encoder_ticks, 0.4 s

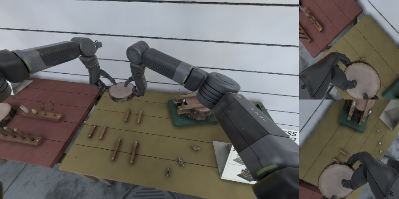R joints 81 3 -74 65 77 -94 164, 538 77 265, 17 67 -73, -18 -70 -69, 54, tips 15 12 124, 24 81 126, 7 81 125, -10 40 66, -21 39 60. L joints 100 33 -108 66 109 -80 107, 563 187 268, -16 -67 -72, -17 -70 69, 55, tips 15 -12 124, 23 -82 125, 6 -82 126, -10 -40 66, -21 -39 60. Torso joints 393. Base. Camera 74 -1 685, 68 -3 -73, -4 -100 0
2973,2086,1211,2788,2922,977,3910,54,15,12,124,24,81,126,7,81,125,-10,40,66,-21,39,60,3190,2422,818,2802,3293,1136,3261,55,15,-12,124,23,-82,125,6,-82,126,-10,-40,66,-21,-39,60,393,0,0,2048

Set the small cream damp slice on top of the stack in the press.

2971,2081,1215,2789,2922,990,3911,39,15,13,124,24,81,126,6,60,121,-10,40,66,-21,39,59,3187,2422,824,2808,3304,1141,3262,40,15,-12,124,23,-76,125,6,-64,122,-10,-40,66,-21,-39,59,393,6,-7,2018
